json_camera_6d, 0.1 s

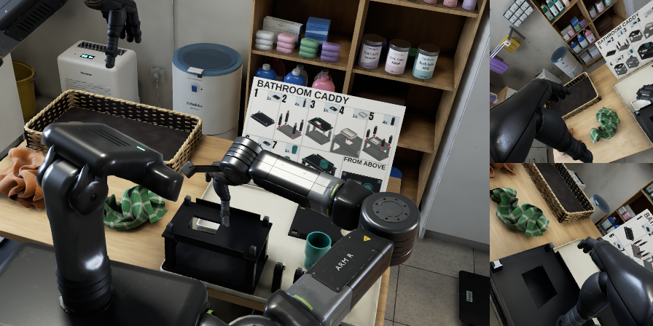R -61 91 1262, -8 80 59, -25 -59 77, 96, tips 15 -32 110, 21 126 111, 4 126 112, -12 127 108, -29 121 89. L -232 -218 1064, -6 80 60, -23 57 -79, 96, tips 15 12 123, 21 -106 124, 4 -106 125, -13 -107 122, -28 -104 102. Base. Camera 996, 6 -80 -59
{"right": {"position": [-0.061, 0.091, 1.262], "rotation": [-0.966, 0.079, -0.247, -0.245, -0.589, 0.770], "gripper": 0.096, "thumb": [0.015, -0.032, 0.110], "index": [0.021, 0.126, 0.111], "middle": [0.004, 0.126, 0.112], "ring": [-0.012, 0.127, 0.108], "little": [-0.029, 0.121, 0.089]}, "left": {"position": [-0.232, -0.218, 1.064], "rotation": [0.971, 0.186, -0.150, -0.231, 0.570, -0.789], "gripper": 0.096, "thumb": [0.015, 0.012, 0.123], "index": [0.021, -0.106, 0.124], "middle": [0.004, -0.106, 0.125], "ring": [-0.013, -0.107, 0.122], "little": [-0.028, -0.104, 0.102]}, "base": [0.000, 0.000, 0.000]}

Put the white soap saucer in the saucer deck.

{"right": {"position": [-0.062, 0.086, 1.274], "rotation": [-0.911, 0.182, -0.371, -0.406, -0.566, 0.718], "gripper": 0.096, "thumb": [0.015, -0.032, 0.110], "index": [0.021, 0.127, 0.110], "middle": [0.004, 0.126, 0.112], "ring": [-0.012, 0.127, 0.108], "little": [-0.030, 0.122, 0.088]}, "left": {"position": [-0.232, -0.218, 1.064], "rotation": [0.971, 0.185, -0.151, -0.231, 0.570, -0.789], "gripper": 0.096, "thumb": [0.015, 0.012, 0.123], "index": [0.021, -0.106, 0.124], "middle": [0.004, -0.106, 0.125], "ring": [-0.013, -0.107, 0.122], "little": [-0.028, -0.104, 0.102]}, "base": [0.000, 0.000, 0.000]}
